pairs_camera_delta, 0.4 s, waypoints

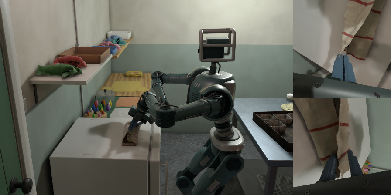R -66 156 1782, -82 53 22, -57 -79 -22, 26. L -89 170 1593, -50 81 31, 87 49 10, 2. Base. Camera 773, 0 -95 -32

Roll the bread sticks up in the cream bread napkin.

R: position x=+0 y=+0 z=+0 grip=-6 | L: position x=+0 y=+0 z=+0 rotation rx=+0.0 ry=+0.0 rz=-0.1 grip=-2 | base forward=+0 left=+0 turn_left=+0.0
